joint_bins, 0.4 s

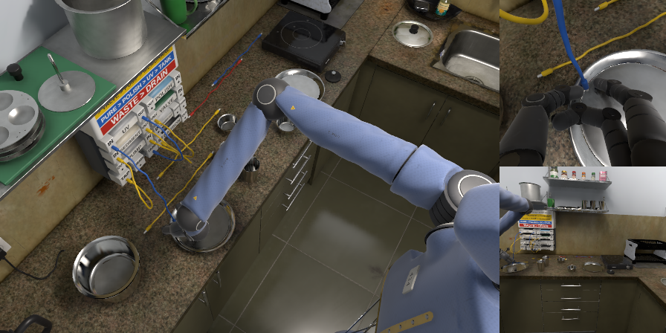R joints 90 25 -126 93 -60 -40 -64, 889 -225 40, 53 -30 -79, -67 -72 -18, 0, tips 0 -10 169, 15 28 178, -15 -25 119. Torso joints 859. Base. Camera 414 370 1502, 17 -53 -83, -95 -30 0

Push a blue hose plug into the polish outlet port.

124 132 132 124 137 127 113 0 128 128 127 128 128 128 128 128 128 130 128 128 128
